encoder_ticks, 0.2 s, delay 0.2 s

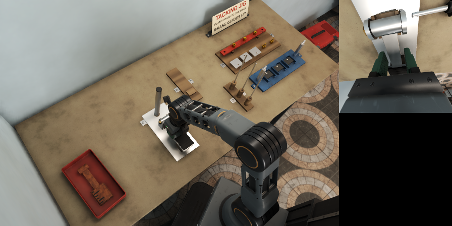R joints 24 16 117 0 47 1, 421 -159 59, 1 0 -100, -42 -91 -1, 41. Torso joints 414. Base. Camera 295 304 1088, 16 -45 -88, -88 -47 8
2321,2231,3374,2053,2584,2057,41,414,0,0,2048

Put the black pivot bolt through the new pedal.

2322,2212,3362,2053,2616,2050,48,414,0,0,2048
